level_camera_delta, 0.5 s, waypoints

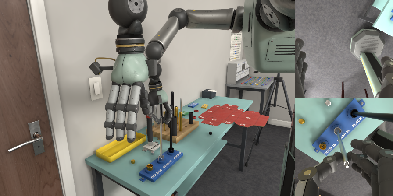R 47 328 826, 12 99 2, 97 -12 19, 4, tips 0 -10 145, 23 21 147, 0 11 146, -23 21 147. L -35 157 408, 0 100 0, 32 0 95, 126, tips 0 76 145, 23 -74 147, 0 -74 147, -23 -74 147. Base. Camera 524, -1 26 97, 100 4 0

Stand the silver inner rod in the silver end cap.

R496512498500500500496t500515492i500500500m500481492r500500500 L500500500 B500500500
